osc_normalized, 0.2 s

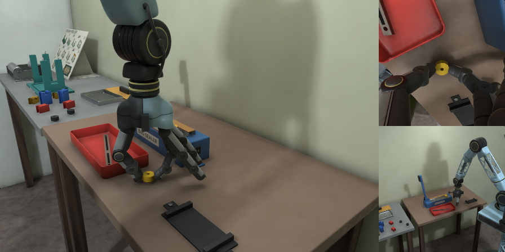R 583 16 27, 0 0 -100, 69 -73 0, 22, tips 0 -24 175, 30 115 165, 0 22 178, -30 111 168. Camera 171 -388 355, 76 54 -36, 58 -81 1

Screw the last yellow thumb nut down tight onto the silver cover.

[0.000, 0.000, 0.000, 0.000, 0.000, 0.000, 0.91, 0.000, 0.000, 0.000, 0.000, -0.029, 0.015, 0.000, 0.000, 0.000, 0.000, 0.000, 0.000]
